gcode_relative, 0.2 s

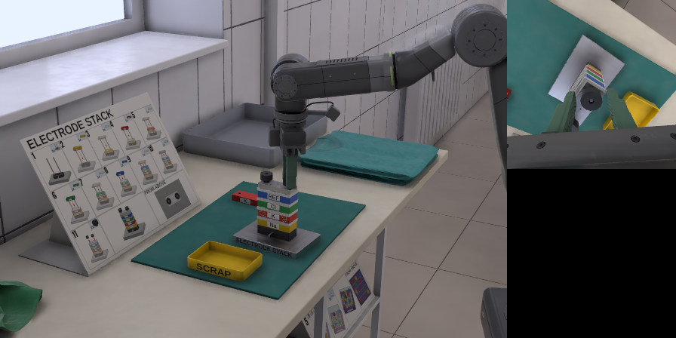R 597 -71 158, 0 0 -100, -26 97 0, 40. Camera 446 1399 739, 14 -92 -35, -99 -15 0

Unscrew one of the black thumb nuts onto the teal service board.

G91 G1 X0.0 Y0.0 Z0.0 A0.0 B0.0 C0.0 S31.7
